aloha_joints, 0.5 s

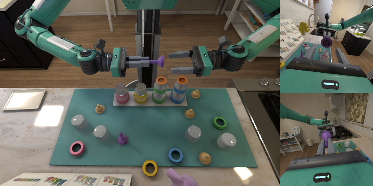R joints 41 47 -63 113 -35 33 -88, 479 -20 286, 0 100 0, 100 0 0, 11. L joints 45 56 -67 114 -31 36 -91, 478 79 280, 0 -100 -9, -100 0 0, 70. Torso joints 857. Base. Camera 905 -28 668, -60 -3 -80, -2 100 -2
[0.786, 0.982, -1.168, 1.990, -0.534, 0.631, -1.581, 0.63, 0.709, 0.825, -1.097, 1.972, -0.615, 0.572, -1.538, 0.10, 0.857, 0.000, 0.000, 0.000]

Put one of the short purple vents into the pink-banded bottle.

[0.689, 0.942, -1.075, 1.960, -0.435, 0.674, -1.691, 0.63, 0.712, 0.825, -1.099, 1.973, -0.619, 0.571, -1.536, 0.06, 0.857, 0.000, 0.000, 0.000]
